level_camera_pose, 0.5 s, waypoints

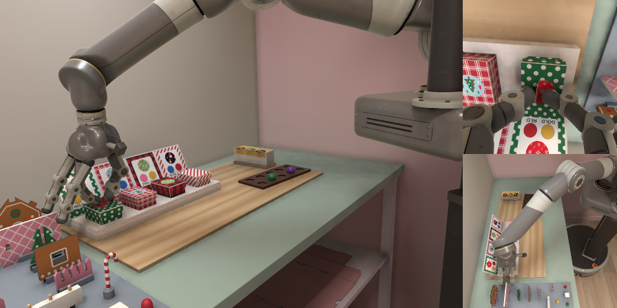R -316 281 811, -7 99 13, -65 6 -76, 8, tips 0 -19 175, 30 109 169, 0 13 176, -30 111 168. Base. Camera 371, -1 24 97, 100 5 0
R421570453493599513435506424008t500500500i500500500m500500500r500500500 B500500500

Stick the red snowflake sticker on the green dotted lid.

R420571453499600507436505423011t500499500i500510493m500501500r500507495
